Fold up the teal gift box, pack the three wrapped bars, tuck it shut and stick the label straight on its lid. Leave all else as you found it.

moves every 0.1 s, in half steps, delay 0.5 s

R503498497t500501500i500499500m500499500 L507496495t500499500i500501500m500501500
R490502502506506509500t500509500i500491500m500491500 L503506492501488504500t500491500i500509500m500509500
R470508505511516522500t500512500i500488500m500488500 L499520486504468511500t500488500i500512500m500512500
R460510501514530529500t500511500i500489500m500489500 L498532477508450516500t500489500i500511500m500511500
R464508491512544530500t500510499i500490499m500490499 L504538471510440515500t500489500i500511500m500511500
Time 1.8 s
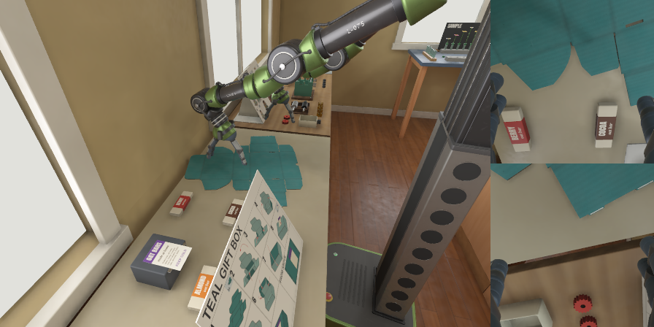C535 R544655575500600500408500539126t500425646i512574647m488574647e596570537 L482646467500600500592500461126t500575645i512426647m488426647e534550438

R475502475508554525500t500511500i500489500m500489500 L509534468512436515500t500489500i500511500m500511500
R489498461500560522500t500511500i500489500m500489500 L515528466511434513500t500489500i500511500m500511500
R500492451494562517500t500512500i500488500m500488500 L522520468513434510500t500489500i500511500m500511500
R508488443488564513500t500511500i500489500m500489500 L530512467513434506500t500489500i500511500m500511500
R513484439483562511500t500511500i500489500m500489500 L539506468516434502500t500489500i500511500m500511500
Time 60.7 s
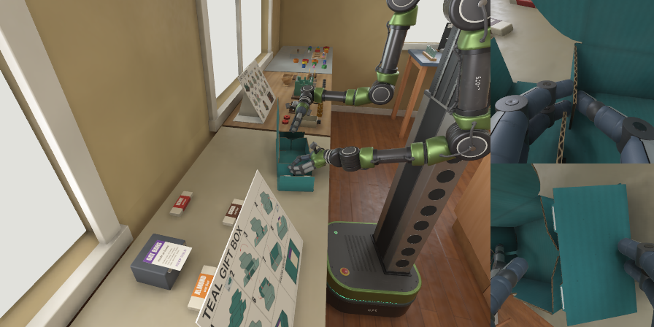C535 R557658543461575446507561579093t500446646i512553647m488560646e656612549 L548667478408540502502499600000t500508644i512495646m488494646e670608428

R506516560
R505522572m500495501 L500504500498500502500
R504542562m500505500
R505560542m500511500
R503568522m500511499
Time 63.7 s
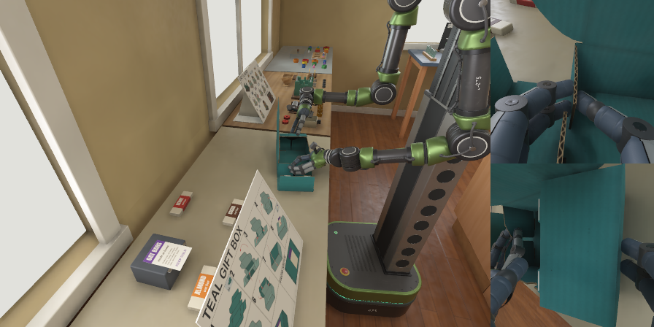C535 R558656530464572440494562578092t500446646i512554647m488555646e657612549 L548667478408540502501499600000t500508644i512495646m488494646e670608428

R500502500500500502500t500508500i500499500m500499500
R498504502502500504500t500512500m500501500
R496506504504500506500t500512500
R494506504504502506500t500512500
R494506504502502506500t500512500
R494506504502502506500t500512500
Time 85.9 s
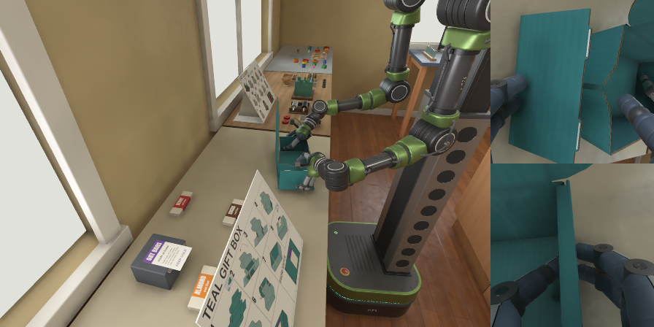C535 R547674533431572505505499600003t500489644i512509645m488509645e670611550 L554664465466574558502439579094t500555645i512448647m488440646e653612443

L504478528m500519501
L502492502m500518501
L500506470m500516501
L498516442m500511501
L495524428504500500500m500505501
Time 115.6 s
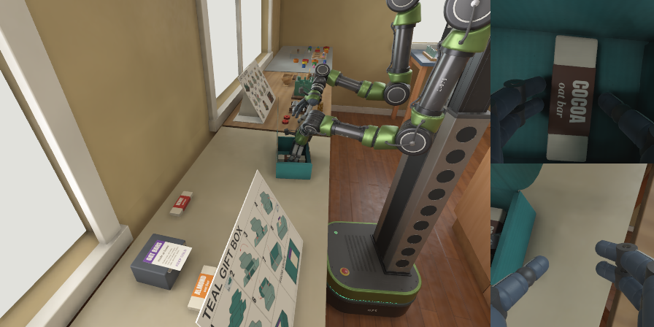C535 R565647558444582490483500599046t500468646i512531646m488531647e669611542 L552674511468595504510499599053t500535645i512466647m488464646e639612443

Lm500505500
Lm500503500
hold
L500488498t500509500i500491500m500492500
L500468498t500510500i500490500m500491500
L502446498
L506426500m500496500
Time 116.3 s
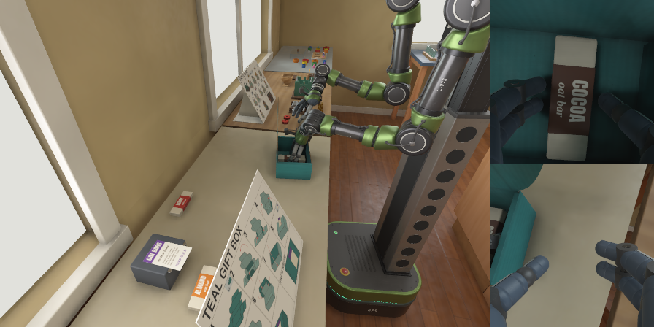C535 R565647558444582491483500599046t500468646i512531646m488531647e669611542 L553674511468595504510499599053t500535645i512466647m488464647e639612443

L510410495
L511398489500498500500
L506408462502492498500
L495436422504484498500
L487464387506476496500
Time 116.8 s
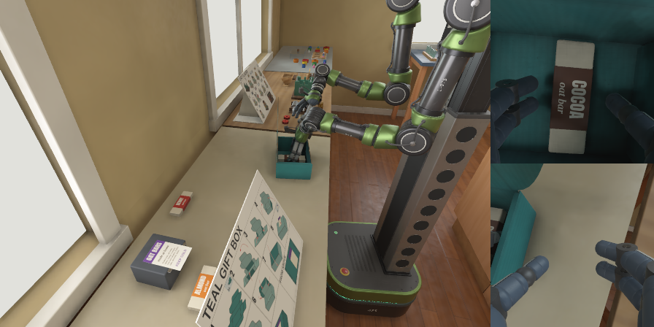C535 R565647558444582490483500599046t500468646i512531646m488531647e669611542 L552669511468594505511499599068t500543645i512458647m488458647e640612442

L481482367508472495500
L479490363508470497500
L479494361508470497500
L477494361506470498500
L477494361506470496500
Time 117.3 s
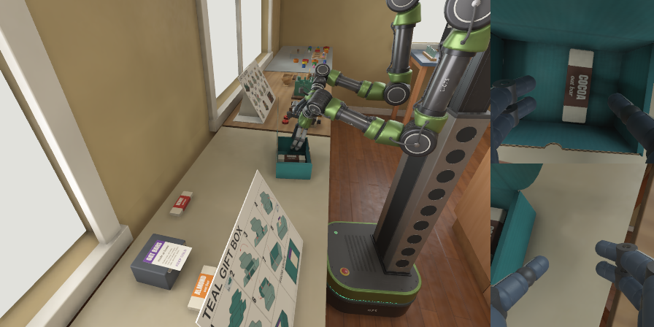C535 R565647559444582490483500599046t500468646i512531646m488531647e669611542 L553651506468595504506497600071t500545645i512456647m488457647e642612441

L471496366506470496500
L459500368508470495500
L440504376506470498500
L422510387506470498500
L411514398506470498500
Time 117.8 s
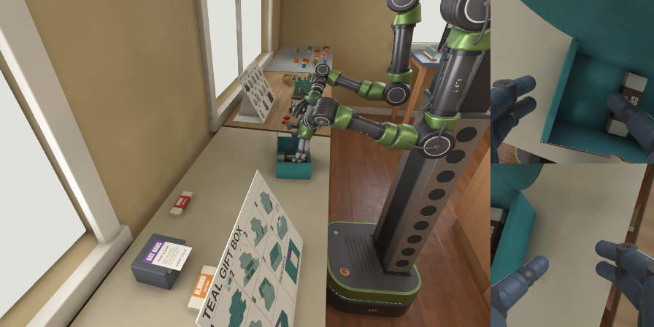C535 R565647558444582490483500599046t500468646i512531646m488531647e669611542 L549648476470595504485491598071t500545645i512456647m488457647e651612438

L406516404506472496500
L414514415504474498500
L429510432502480498500
L453506455502486500500
hold
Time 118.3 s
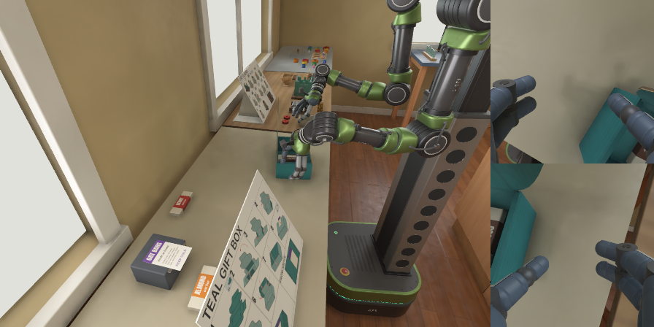C535 R565647558444582490483500599046t500468646i512531646m488531647e669611542 L538648449472596504463486592071t500545645i512456647m488457647e645612440

hold
L500498498
hold
hold
B500501496
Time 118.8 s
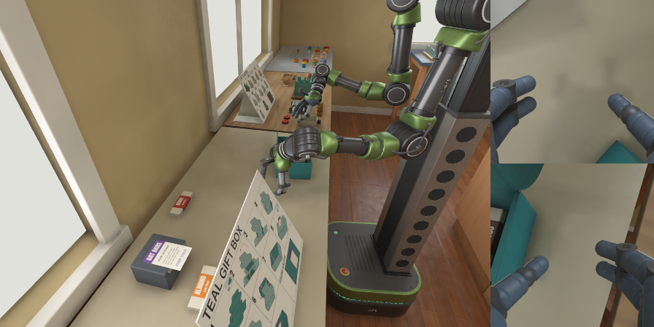C535 R565647558444582491483500599046t500468646i512531646m488531647e669611541 L521652432474597503448484584071t500545645i512456647m488457647e628611436

B502504486
B504509471
B505514457
B506518445
B508521436
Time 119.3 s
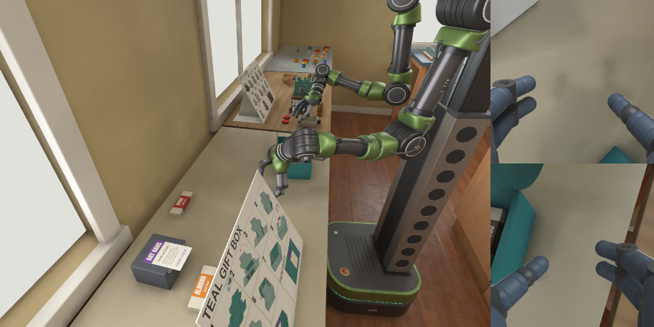C535 R565647558444582491483500599046t500468646i512531646m488531647e669611541 L520652431474596502447483583071t500545645i512456647m488457647e627611436

B509523430
B509523428
B509522430
B509520435
B507518443
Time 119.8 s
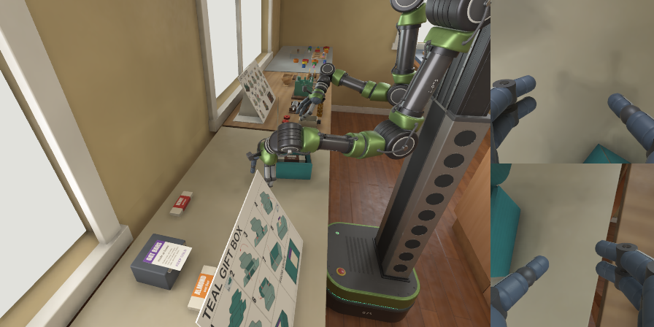C535 R571647566443582498495500600046t500468646i512531646m488531647e673611536 L510652445474596506458483589071t500545645i512456647m488457647e617611436

B505514454
B504510468
B502505484
hold
hold
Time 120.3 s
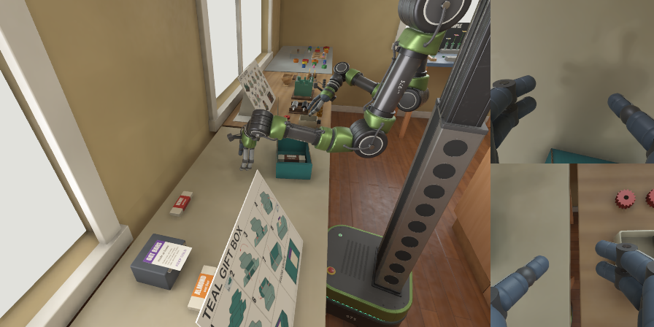C535 R586647577444582513521500598046t500468646i512531646m488531647e677611522 L496652475476596512482483597071t500545645i512456647m488457647e597611440

hold
hold
hold
L498500497500498500500
L482500483501488497500
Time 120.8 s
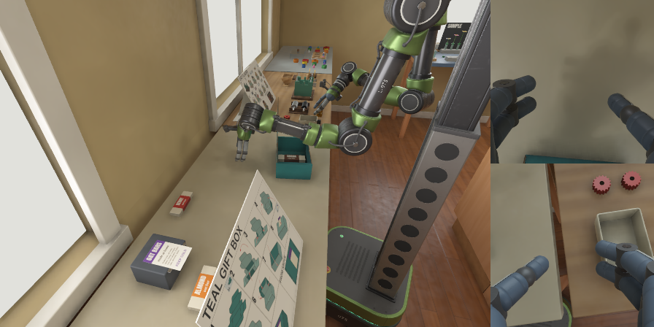C535 R593647580446582518531500595046t500468645i512531646m488531647e678611516 L493652489478596514492483598071t500545645i512456647m488457647e591611443

L463502467502474496500
L438506445503456493500
L419508430504444491500
L407510421504436488500
L403510419504434488500
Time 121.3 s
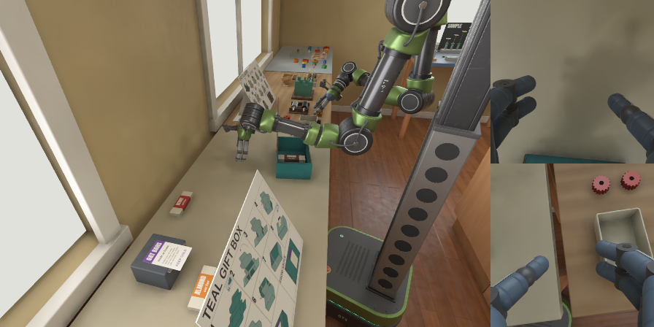C535 R593647580446582518531500595046t500468645i512531646m488531647e678611517 L493652489478596514492483598071t500545645i512456647m488457647e591611443

L402510417503432489500
L402508417503432489500
L404508416504432491500
L404508416504434491500
L404508416504434491500
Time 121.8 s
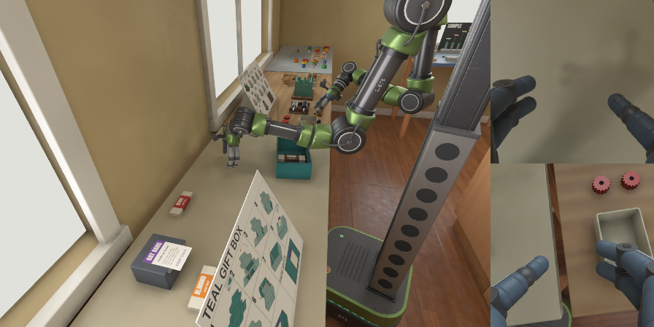C535 R593647580446582518531500595046t500468645i512531646m488531647e678611517 L480653477480597510460483590071t500545645i512456647m488457647e583609443

L406508420503436489500
L418506431502444492500
L436504446501456494500
L463500466501472497500
hold
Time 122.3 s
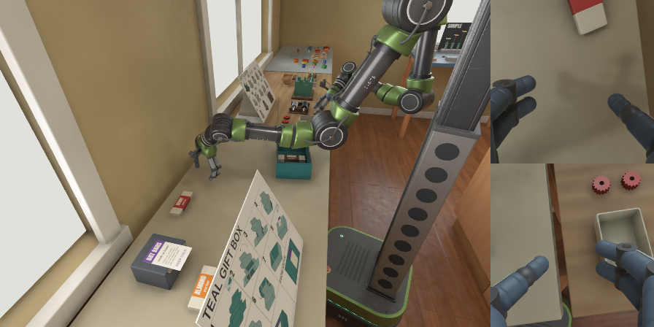C535 R593647580446582518531500595046t500468645i512531646m488531647e678611516 L458656459486599505420486559071t500545645i512456647m488457647e566603441

hold
hold
hold
hold
hold
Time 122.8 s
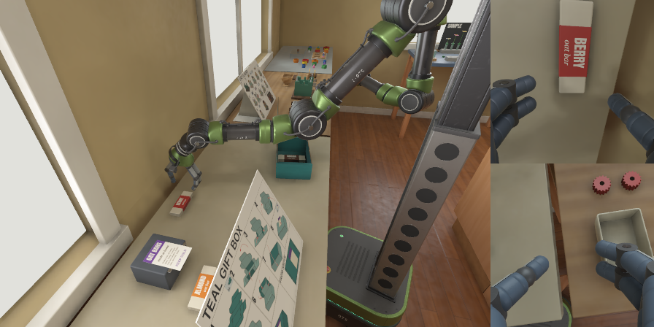C535 R593647580446582518531500595046t500468645i512531646m488531647e678611516 L441658445491600503403491525071t500545645i512456647m488457647e549593439

hold
L504498502
hold
hold
hold
L500514500t500496500i500504500m500504500
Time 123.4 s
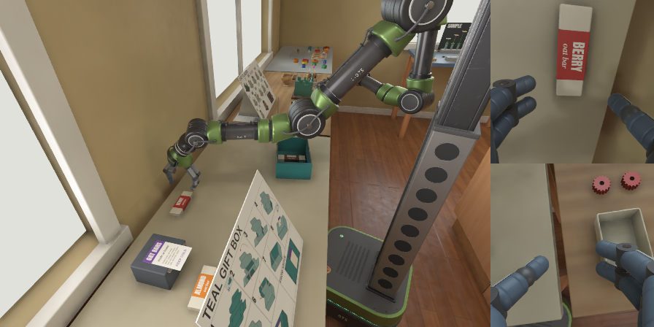C535 R593647580446582518531500595046t500468646i512531646m488531647e678611516 L441658445491600502403491523071t500545645i512456647m488457647e549592439

L499532498t500495500i500505500m500505500
L498548497t500495500m500505500
L498556497t500495500i500505500m500505500
L499554498t500495500i500505500m500505500
L499548498t500495500i500505500m500505500
L500538500t500495500i500505500m500505500
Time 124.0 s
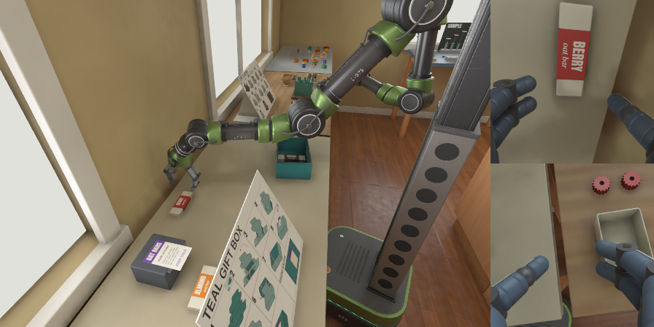C535 R593647580446582518531500595046t500468646i512531646m488531647e678611516 L441659445491600502403491523068t500543645i512458647m488458647e549592439

L500530500t500495500i500505500m500505500
L503520501t500495500i500505500m500505500
L503514501t500495500i500506500m500505500
Lt500495500i500506500m500505500
Lt500495500i500506500m500505500
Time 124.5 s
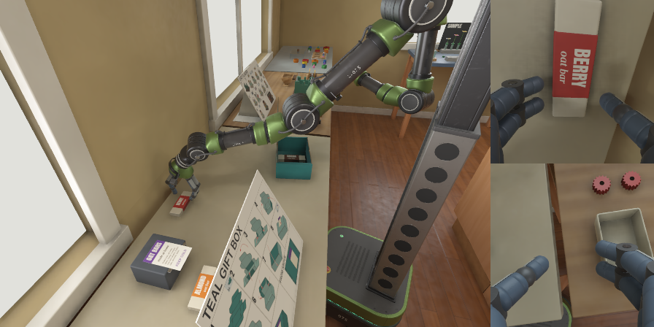C535 R593647580446582518531500595046t500468646i512531646m488531647e678611516 L440671444492600502403491523053t500536645i512465647m488465647e544588439

Lt500495500i500506500m500505500
Lt500497499i500503499m500503499
Lt500490497i500508498m500508498
Lt500483494i500514496m500513496
Lt500482494i500515496m500514496
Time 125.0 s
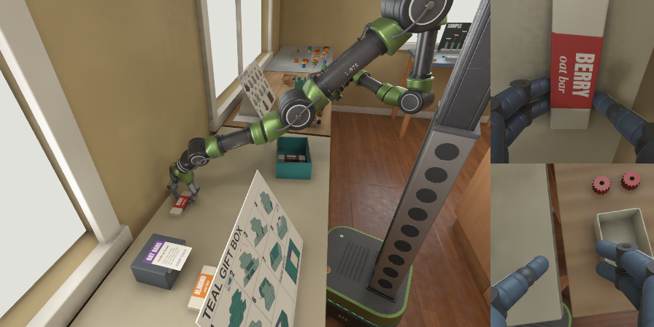C535 R593647580446582518531500595046t500468646i512531646m488531647e678611516 L440675444491600502403491523040t500529646i512472647m488472647e540585439

Lt500482494i500516496m500515496
hold
hold
L503476501
L503452501
L507416503
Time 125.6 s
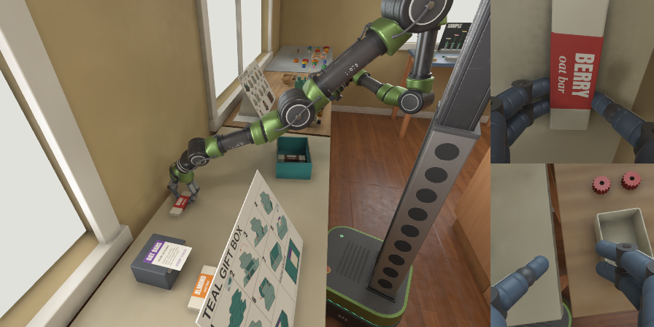C535 R593647580446582518531500595046t500468646i512531646m488531647e678611516 L440675444491600502403491523036t500526645i512473647m488473647e540585439

L513398513499504498500
L520404548496514493500
L525426590494526487500
L532448624492536484500
L537460639492540484500
L543466643492542484500
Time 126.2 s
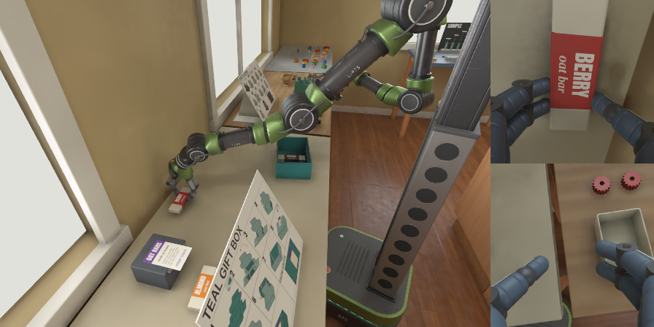C535 R593647580446582518531500595046t500468646i512531646m488531647e678611516 L440669445491600502403491523035t500526645i512473647m488473647e545589439

L548466642493544485500
L553466639493544485500
L558464636493544488500
L561462634493544488500
L566464633494544490500
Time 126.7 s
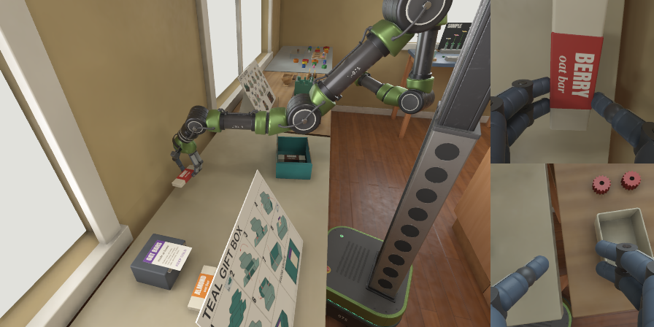C535 R593647580446582518531500595046t500468646i512531646m488531647e678611516 L444655460498600499407499538035t500526645i512473647m488473647e547591446

L569464631495544491500
L574464628496546493500
L579464625497546495500
L586468621497546495500
L592472619498544497500
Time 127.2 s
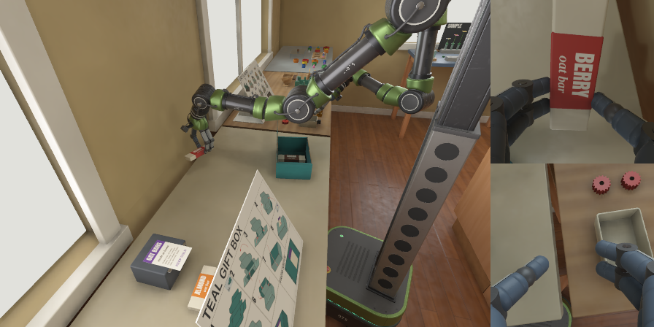C535 R593647580446582518531500595046t500468646i512531646m488531647e678611516 L456647493508599491427512568035t500526645i512473647m488473647e547588459

L597476616499544498500
L603482610502546499500
L607486605504546500500
L615490598506546499500
L618494592507544500500
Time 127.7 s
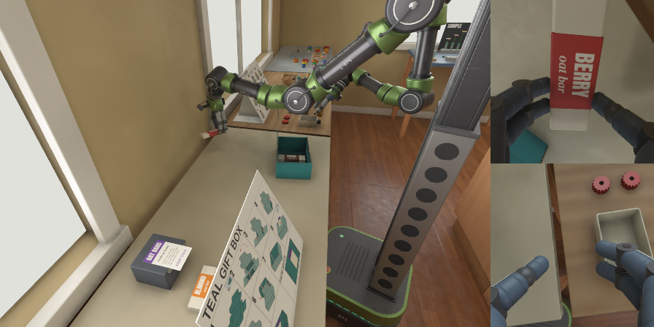C535 R593647580446582518531500595046t500468645i512531646m488531647e678611516 L472640521508598484455518588035t500526645i512473647m488473647e551586471

L624502583509544499500
L629506576512544500500
L635508567513544499500
L640510555515544498500
L643510541518542498500
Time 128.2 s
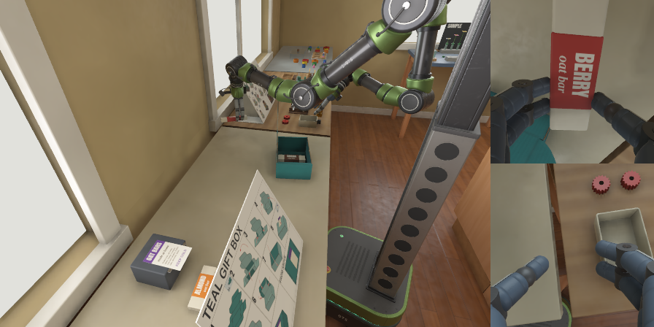C535 R593647581446582518531500595046t500468645i512531646m488531647e678611516 L494636545503599483487517598035t500526645i512473647m488473647e559588481

L645512526520540497500
L644516498520536495500
L639520471521534492500
L623524433520526490500
L602526402517518490500
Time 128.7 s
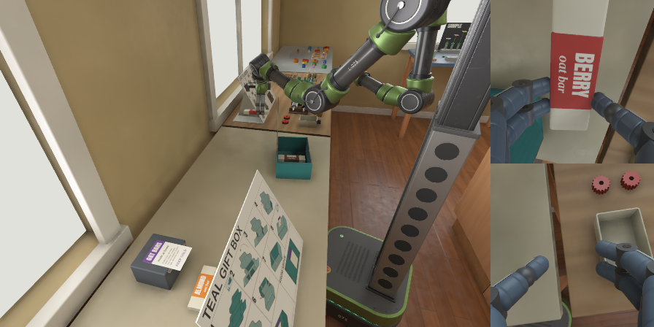C535 R593647581446582518531500595046t500468645i512531646m488531647e678611516 L522637562499600491521509597035t500526645i512473647m488473647e572594483

L575524374514508492500
L552520360509498492500
L531516352506488494500
L513512349502480496500
L498510348499472498500
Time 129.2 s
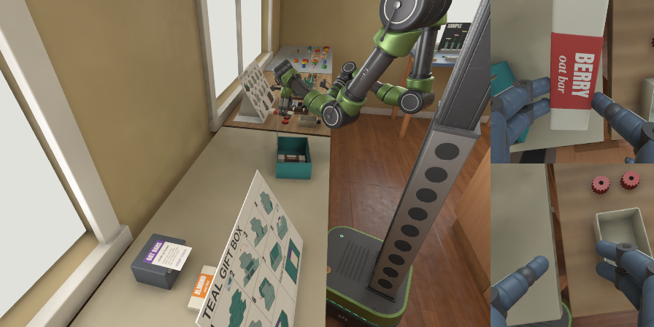C535 R593647581446582518531500595046t500468645i512531646m488531647e678611516 L553641562501600506546494589035t500526645i512473647m488473647e588605470

L489510349496464500500
L485510354493460500500t500484495i500516494m500516495
L487510360491458501500
L488508381489462502500
L492506406490470504500
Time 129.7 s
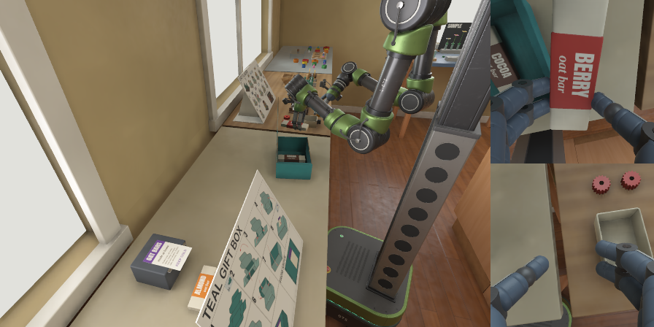C535 R593647580446582518531500595046t500468646i512531646m488531647e678611517 L564646533506599514544485589035t500526645i512473647m488473647e604612443

L496502444492480502500
hold
L499500491
hold
hold
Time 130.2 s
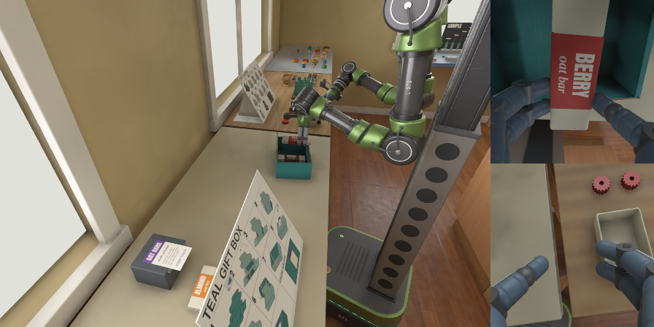C535 R593647580446582518531500595046t500468645i512531646m488531647e678611517 L561648502503599512518488598035t500526645i512473646m488474646e623610426

hold
hold
hold
L501500497
hold
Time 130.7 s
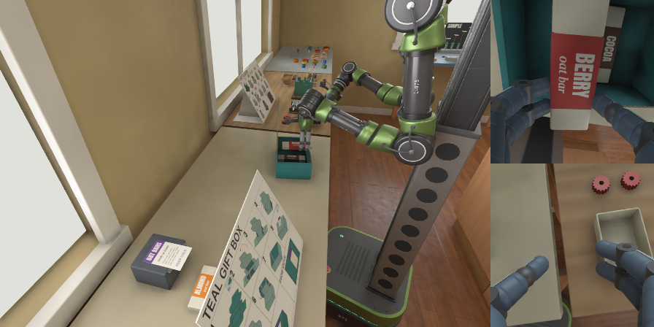C535 R593647580446582518531500595046t500468645i512531646m488531647e678611517 L560648495501600509509491599035t500526645i512474646m488474646e628609424

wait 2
L493524500
L487550501
L488578500
L493590500
L494590499
L496582498
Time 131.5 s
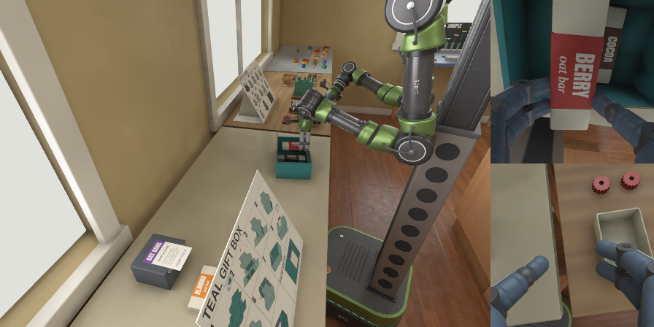C535 R593647580446582518531500595046t500468645i512531646m488531647e678611517 L560648495501600508509492599035t500526645i512474646m488474646e628609424

L497566499
L497550499
L499530498
hold
hold
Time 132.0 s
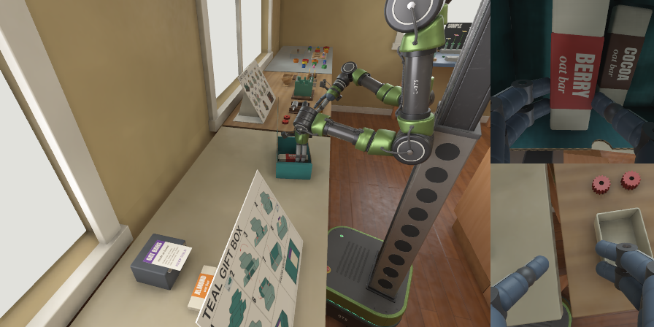C535 R593647580446582518531500595046t500468645i512531646m488531647e678611517 L558666495501600508509492599035t500526645i512474646m488474646e628609425

hold
hold
Lt500491498i500508498m500508498
Lt500501500i500501500m500501500
Lt500501500i500499500m500498500
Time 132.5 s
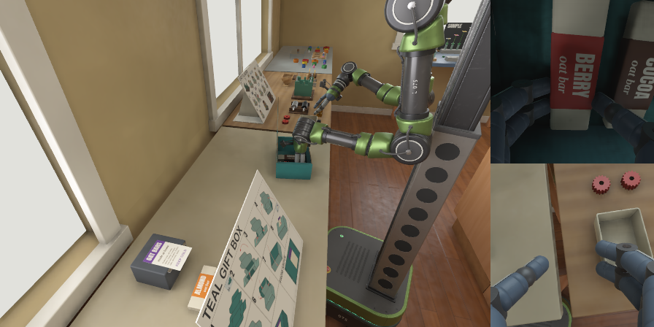C535 R593647580446582518531500595046t500468645i512531646m488531647e678611517 L557674495501600508509492599035t500526645i512474646m488474646e627609426

Lt500502500i500497500m500497500
L500500500t500503500i500496500m500496500
Lt500505500i500494500m500495500
Lt500505500i500496500
Li500497500m500497500
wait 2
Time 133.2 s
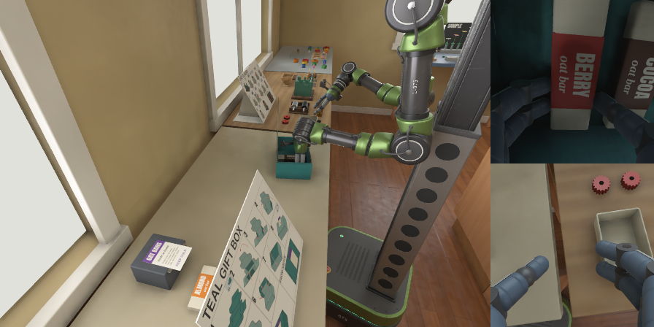C535 R593647580446582518531500595046t500468646i512531646m488531647e678611517 L557674495501600508509492599039t500529645i512472646m488472646e627609426

hold
hold
L502498499
L502496499
hold
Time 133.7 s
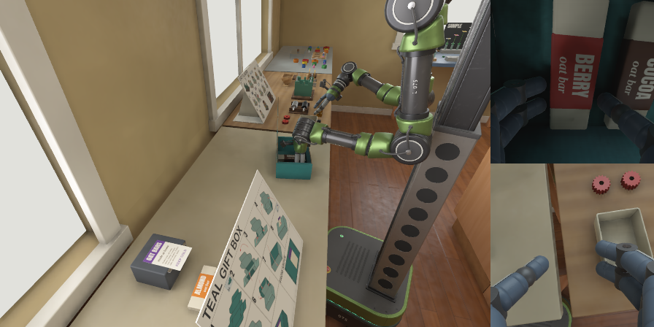C535 R593647580446582518531500595046t500468646i512531646m488531647e678611517 L557674495501600508509492599050t500534645i512466646m488467646e627609426

L502496499
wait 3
L502480499t500506500i500495500m500494500
L502460499
L503440501
L506428499m500498500
L510412496
L517404490
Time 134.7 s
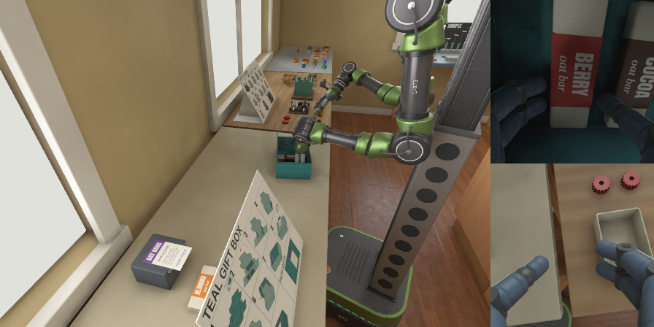C535 R593647580446582518531500595046t500468645i512531646m488531647e678611517 L557674495501600508509492599050t500534645i512466646m488467646e627609426

L538416467498502501500
L558438441494504501500
L571462421492504502500
L575478416492504502500
L567488426494504501500
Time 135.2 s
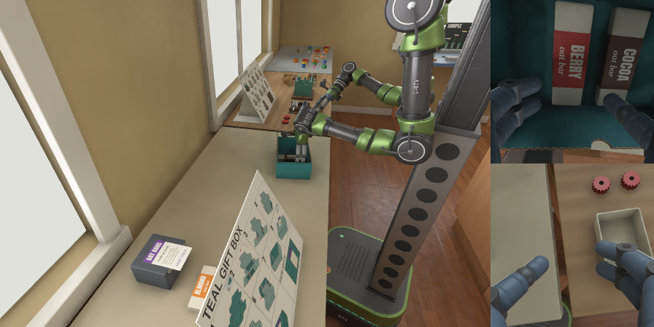C535 R593647580446582518531500595046t500468645i512531646m488531647e678611517 L558661495500600509509491599061t500540645i512462646m488461646e628609425

L553492441494502501500
L530496465
L514498484
hold
hold
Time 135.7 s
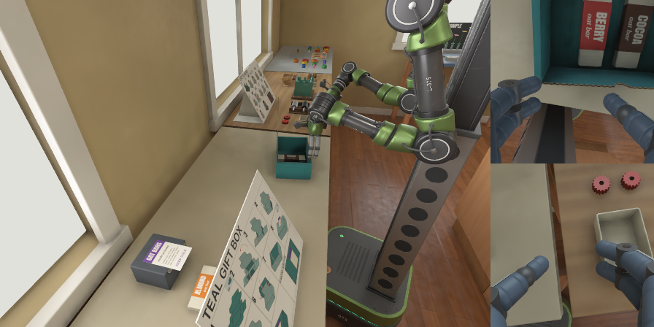C535 R593647580446582518531500595046t500468645i512531646m488531647e678611517 L568649485499600506511494599061t500540645i512462646m488461646e641603418

hold
hold
R502494499 L502496499
R502482499e500482500 L502482499e500482500
R500464500e500464500 L502464499e500464500
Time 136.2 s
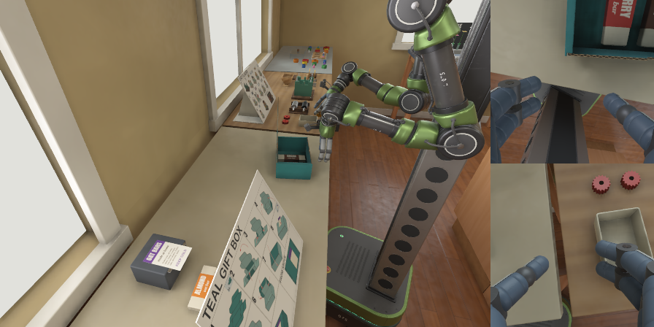C535 R593647580446582518531500595046t500468645i512531646m488531647e678611517 L576647475498600503512498599061t500540645i512462646m488461646e651598416

R500448500e500450500 L500448500e500450500
R500438500e498448501 L499438498e500448500
R502438499e500448500 L499440498e500448500
R502442499e500448500 L502442499e500448500
R500454500e500448500 L502454499e502448499
